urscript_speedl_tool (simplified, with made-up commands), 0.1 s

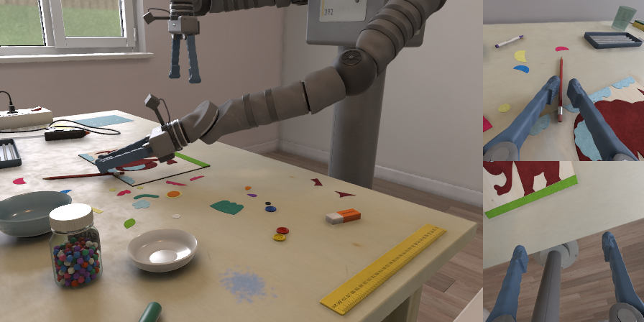R -162 120 1152, 0 100 0, -53 0 85, 124. L -305 281 851, -93 35 -13, -14 0 99, 14. Camera 314, 0 31 95, 100 -1 0

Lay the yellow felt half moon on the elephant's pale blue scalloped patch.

right: speedl(in_tool([0.000, 0.000, 0.000, 0.00, 0.00, 0.00]), a=5)
right: rq_move(0)
left: speedl(in_tool([-0.029, -0.002, 0.000, 0.00, 0.00, 0.00]), a=5)
left: rq_move(226)
